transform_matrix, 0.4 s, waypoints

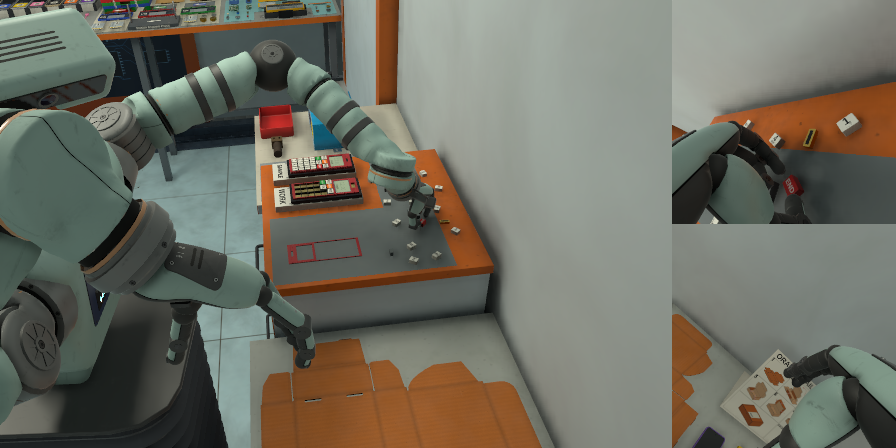R 364 -376 1307, 0 0 -100, 100 0 0, 81, tips 13 -10 103, 18 89 104, 3 90 105. L 617 284 925, 4 -3 -100, -55 -84 0, 13, tips 14 -21 90, 14 -58 92, 5 -36 62. Base. Camera 447 -695 1666, 0 80 -60, 100 -2 -4
right matrix: -0.003 1.000 0.003 0.364 1.000 0.003 -0.004 -0.376 -0.004 0.003 -1.000 1.307; gripper: 0.081; thumb: 0.013 -0.010 0.103; index: 0.018 0.089 0.104; middle: 0.003 0.090 0.105
left matrix: 0.836 -0.548 0.040 0.617 -0.547 -0.837 -0.026 0.284 0.048 0.000 -0.999 0.925; gripper: 0.013; thumb: 0.014 -0.021 0.090; index: 0.014 -0.058 0.092; middle: 0.005 -0.036 0.062
base: 0.000 0.000 0.000

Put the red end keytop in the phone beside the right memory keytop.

left matrix: 0.836 -0.548 0.041 0.618 -0.547 -0.837 -0.026 0.285 0.048 0.000 -0.999 0.924; gripper: 0.012; thumb: 0.015 -0.024 0.090; index: 0.015 -0.055 0.092
